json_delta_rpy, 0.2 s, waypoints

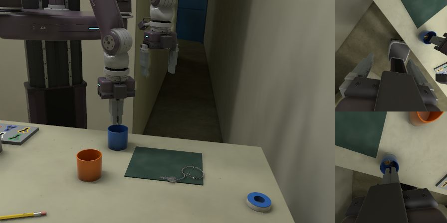R 424 31 90, -1 0 -100, -14 -99 0, 4. L 360 205 207, 0 0 -100, 0 -100 0, 94. Camera 1150 -294 431, -77 53 -36, 55 83 7

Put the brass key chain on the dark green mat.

{"right": {"position": {"x": 0.9, "y": 4.0, "z": -3.3}, "rotation": {"roll": 0.0, "pitch": -0.2, "yaw": 0.0}, "grip": 0.07}, "left": {"position": {"x": 0.0, "y": -0.1, "z": 0.0}, "rotation": {"roll": 0.0, "pitch": -0.1, "yaw": 0.0}}}
